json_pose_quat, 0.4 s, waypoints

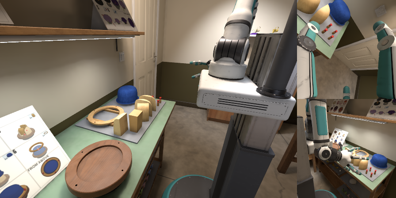R 190 -356 1097, 88 -18 -45, -16 -98 7, 158, tips 0 -90 147, 85 -28 147, 53 73 147, -53 73 147, -85 -28 147. Base. Camera 167 740 1349, 30 -86 -40, -94 -34 2
{"arm": {"position": [0.190, -0.356, 1.097], "rotation": [0.072, 0.849, -0.053, 0.521], "gripper": 0.158, "thumb": [0.000, -0.090, 0.147], "index": [0.085, -0.028, 0.147], "middle": [0.053, 0.073, 0.147], "ring": [-0.053, 0.073, 0.147], "little": [-0.085, -0.028, 0.147]}, "base": [0.000, 0.000, 0.000]}

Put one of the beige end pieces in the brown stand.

{"arm": {"position": [0.190, -0.356, 1.052], "rotation": [0.072, 0.850, -0.053, 0.520]}}
